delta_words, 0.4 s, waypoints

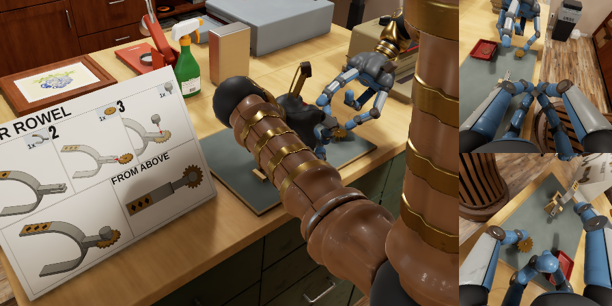R 280 598 902, -56 71 -43, -60 1 80, 50, tips 0 -35 179, 109 0 179, 0 35 179, 26 0 113. L 181 530 705, 59 64 49, 78 -62 -11, 15, tips 0 18 179, 17 0 179, 0 -17 178, -18 0 179. Camera 1572, 0 62 78, 100 0 0

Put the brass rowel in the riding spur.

R right 8 near 8 tipnear 1 ccw 4 tipleft 1 close 1t500500501i500500500m500500500r500500501 L up 1 near 1 tipaway 0 close 15t500489494i486501493m501512494r516502491
